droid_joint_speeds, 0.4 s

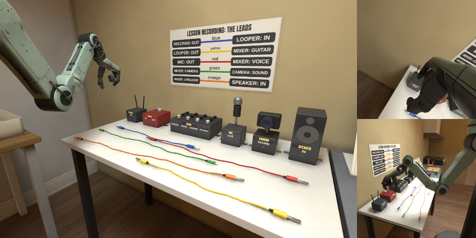R joints -10 24 112 -7 -99 24, 672 102 244, 4 16 -99, 97 -25 0, 40, tips 20 14 145, 20 94 140, 8 53 90, -14 48 80. Torso joints 667. Base. Camera -220 -632 375, 90 32 -30, 33 -94 -1

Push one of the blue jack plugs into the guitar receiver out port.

[0.10, -0.37, 0.02, 0.01, 0.42, 0.33, 0.78, 0.006, 0.023, -0.025, 0.003, -0.015, -0.010, 0.000, 0.000, 0.000, 0.000, 0.000, 0.000, 0.000, 0.000, 0.000, 0.000]
